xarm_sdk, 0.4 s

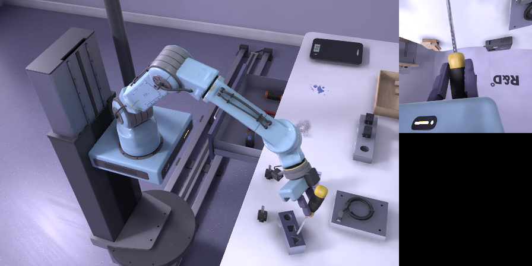R 710 -224 369, 55 -32 -77, 32 93 -16, 27. Base. Camera 719 -892 1253, -30 65 -70, 93 36 -7
arm.set_servo_cartesian([709.9, -223.7, 369.4, -168.2, 38.0, 168.1])
arm.set_gripper_position(323)
base.move(0.0, 0.0, 0.0)

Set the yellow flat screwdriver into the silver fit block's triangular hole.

arm.set_servo_cartesian([710.1, -223.7, 361.7, -168.1, 38.0, 168.2])
arm.set_gripper_position(0)
